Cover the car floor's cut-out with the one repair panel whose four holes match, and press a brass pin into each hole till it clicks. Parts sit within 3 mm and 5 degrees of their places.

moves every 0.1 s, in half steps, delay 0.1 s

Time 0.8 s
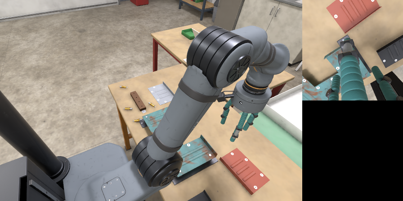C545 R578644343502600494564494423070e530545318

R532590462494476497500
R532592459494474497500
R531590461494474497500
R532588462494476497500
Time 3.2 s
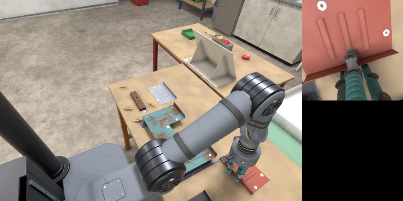C545 R591699326508599488586487451032e560573324

hold
hold
hold
hold
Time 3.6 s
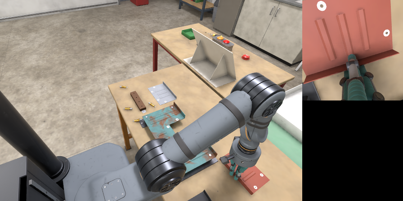C545 R591700326507599488586488450007e560574324

hold
hold
hold
hold
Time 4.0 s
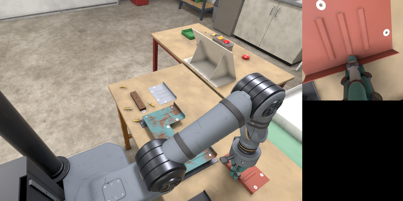C545 R591700326507599488586488450006e560574324

R500476500500500500500
R500454500500502500500
R500452497500514500500
R498462493501526499500
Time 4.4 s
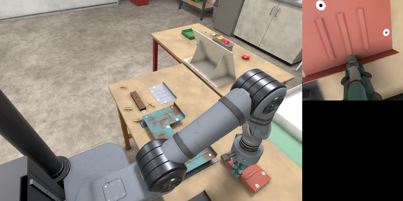C545 R590693326506599487584488447006e557569322

R500476492501544499500
R498486490500558500500
R500488489500564500500
R498488487501564499500
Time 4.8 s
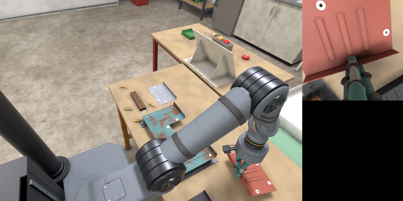C545 R590689323500599485556488418006e557568321

R497486486501564499500
R498486487500564497500
R498488487500564497500
R497488489501566499500
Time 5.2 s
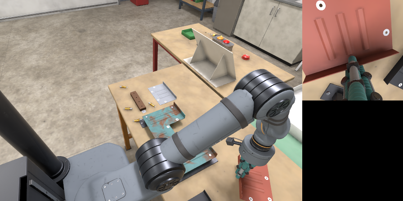C545 R590687320494599487510488401006e558567318

R498488487501566499500
R498488487499564499500
R498488487499562499500
R498488490499564499500
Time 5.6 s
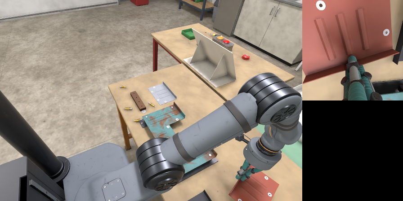C545 R589685318489599491467488407006e559567315

R497488489499564499500
R498488487499564499500
R498488487500564500500
R500486489500566500500
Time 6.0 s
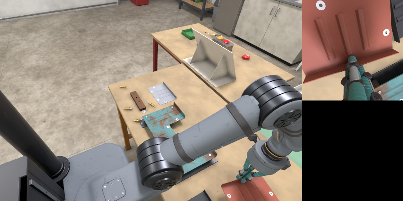C545 R589682315486599498422488439006e559565309

R500486489499566499500
R498488487499564499500
R497488489497564500500
R498488487499564501500
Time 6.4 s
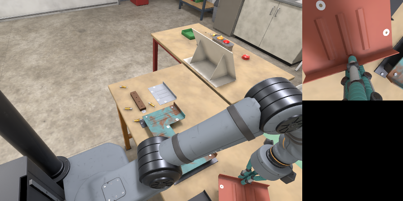C545 R589680313487599505403488479006e557564306

R498488487499564501500
R498488487500564500500
R500488489499564501500
R498488487499564501500
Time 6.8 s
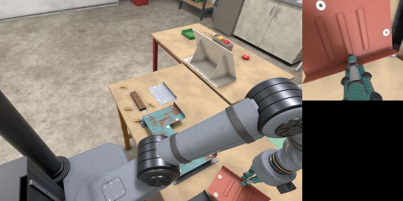C545 R588677310491599511407488534006e554560301

R500488489499562501500
R498490490499556501500
R498500493499538501500
R498508496499520501500
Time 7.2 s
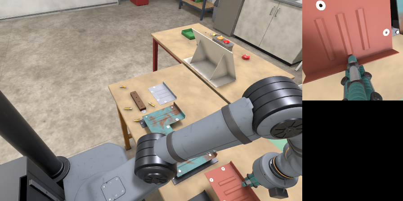C545 R588676308496599514427488568006e551558300

R500508497
hold
hold
hold
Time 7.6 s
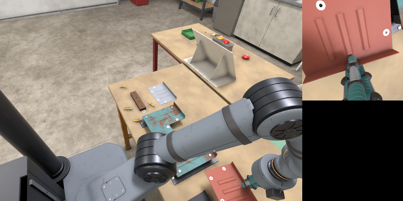C545 R588677308496599513430488570006e552559300

B500503502
R500498500500502500500 B500513507
B500526514
R493496507499500501500 B500539521
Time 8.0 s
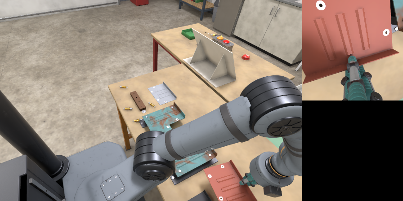C545 R587678312496599514429487570006e551559302

B501549526
B503557530
B504560532
B505561533
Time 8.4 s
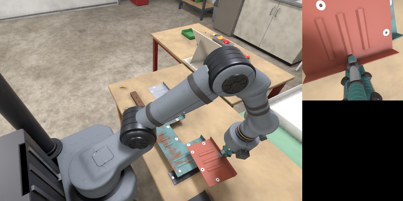C545 R571677348495599513423488562006e535559336

B506558532
B507551528
B507542523
R504500495 B505530517
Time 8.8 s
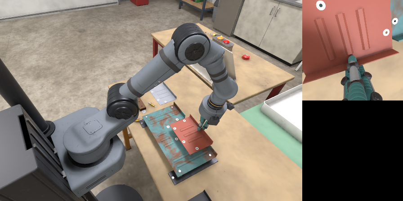C545 R555677381494599512418488555006e521559365

B503517510
hold
hold
hold
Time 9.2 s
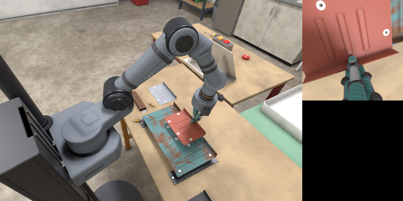C545 R553677386494599512417488554006e519559371

hold
hold
hold
hold
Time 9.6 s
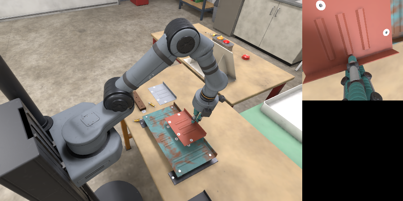C545 R553677386494599512417488554006e519559370

hold
R490512497500502503500
R483528497498502504500
R489534498
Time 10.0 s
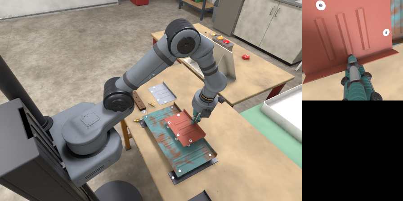C545 R551681385493599512417487555006e520560371

R497532500
R500528500
R503522500
R504514502
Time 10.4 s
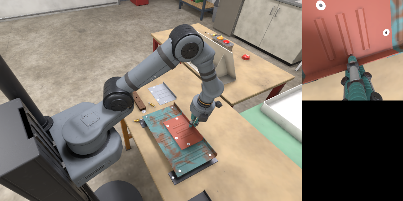C545 R551687385492599512417487555006e523565372

R505508504
hold
hold
R503500500500500500510
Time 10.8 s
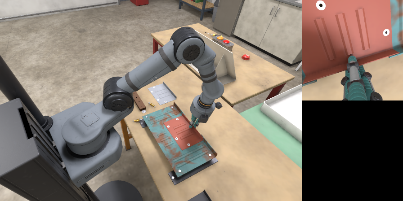C545 R551688386492599512417487555006e524566372

R503500500500500500509
hold
hold
R499498498500500500505
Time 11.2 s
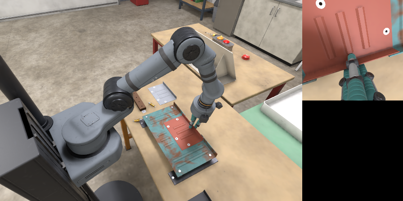C545 R552688386492599512417487555015e524566372

R499476496
R498456494500498500500
R492458499500490503500
R483472504501480504500
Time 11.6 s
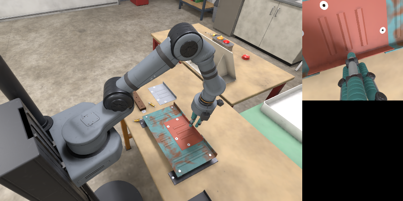C545 R551681385492599512416487552020e521561371

R473488514503462505500
R462498522506446505500
R452502526508438504500
R451502527511436505500
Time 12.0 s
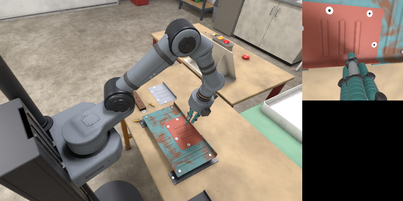C545 R544680389485598511403483518020e519560373

R451502527512436506500
R452504526512438506500
R452504526513438505500
R451502527516438506500
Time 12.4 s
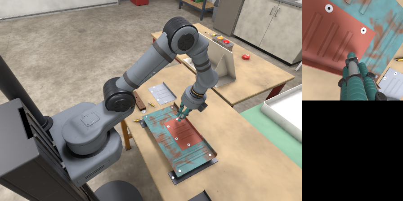C545 R533680395475596510407480469020e518560378

R450500526519438506500
R452502526519438506500
R452502526522438507500
R452502526522438507500
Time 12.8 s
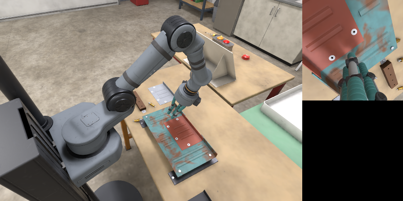C545 R523681401467594510429483432020e518561381

R452502526525440507500
R451502527526440506500
R452500526526440506500
R452500526527442508500
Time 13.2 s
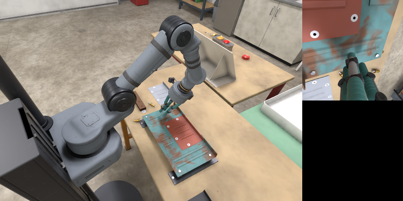C545 R513681406458590509468495405020e517562386

R452502526529442507500
R452502526532444507500
R452500526532444507500
R452500526535444507500
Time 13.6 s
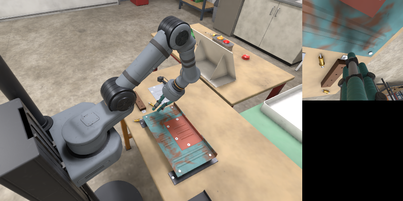C545 R501681413449585509517520403020e516565392

R451502527535446507500
R451502527535446507500
R452502526537448508500
R452500526539448507500
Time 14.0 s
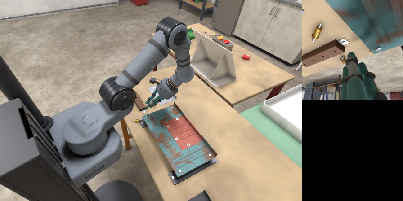C545 R490682419440580508551545427020e514568398

R452500526541448506500
R452502526542450507500
R454502525542452507500
R457506523539456507500
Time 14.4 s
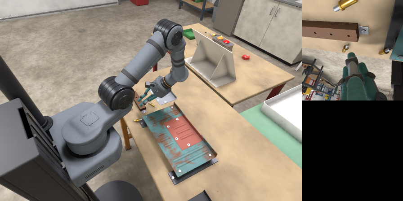C545 R480682424434574508569565468020e512572404

R462520519531468505500
R469538515521478505500
R477546509511488502500
R485542503
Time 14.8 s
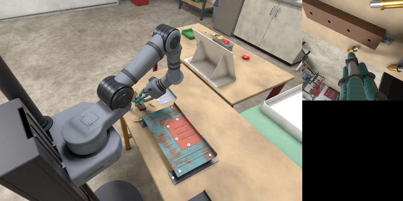C545 R472689428430571507570571492020e511580411

R493524500
R497508500
hold
hold
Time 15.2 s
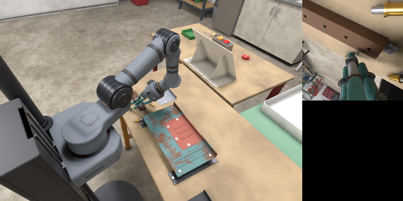C545 R471692428430571507570571492020e512582412

R481500501501498502496
R463502499
R466510500502498499500
R481516501
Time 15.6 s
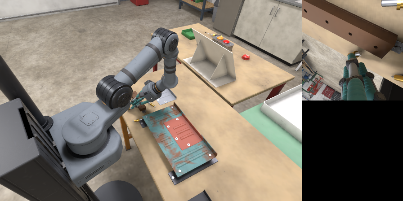C545 R466693428430571507570571494016e509583414

R493522500
R500524500
R500520500
R500514500
